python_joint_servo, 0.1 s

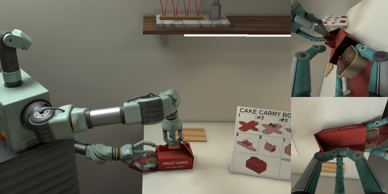R joints 102 41 -121 84 -105 74 94, 590 -301 118, 14 -2 -99, -29 95 -6, 0, tips 0 -7 146, 6 0 145, -8 5 147. L joints 24 -7 -67 80 -45 -41 145, 510 -241 58, 83 -56 -7, -51 -70 -50, 88, tips 0 55 147, 41 -24 147, -47 -29 147. Torso joints 437. Base. Camera -366 -1282 1102, 55 68 -48, 78 -63 0
right.servo_j([1.789, 0.708, -2.113, 1.471, -1.835, 1.297, 1.633])
right.gripper.move(0.000)
right.move_thumb(0.000, -0.007, 0.146)
right.move_index(0.006, 0.000, 0.145)
right.move_middle(-0.008, 0.005, 0.147)
left.servo_j([0.417, -0.115, -1.172, 1.400, -0.789, -0.713, 2.532])
left.gripper.move(0.088)
left.move_thumb(0.000, 0.055, 0.147)
left.move_index(0.041, -0.024, 0.147)
left.move_middle(-0.047, -0.029, 0.147)
torso.move(0.437)
base.move(0.000, 0.000, 0.000)

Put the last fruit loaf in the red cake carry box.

right.gripper.move(0.012)
right.move_thumb(0.000, 0.009, 0.137)
right.move_index(-0.013, -0.008, 0.131)
right.move_middle(0.014, -0.009, 0.130)
left.servo_j([0.417, -0.116, -1.172, 1.399, -0.791, -0.712, 2.534])
left.gripper.move(0.108)
left.move_thumb(0.000, 0.063, 0.147)
left.move_index(0.053, -0.031, 0.146)
left.move_middle(-0.055, -0.032, 0.147)
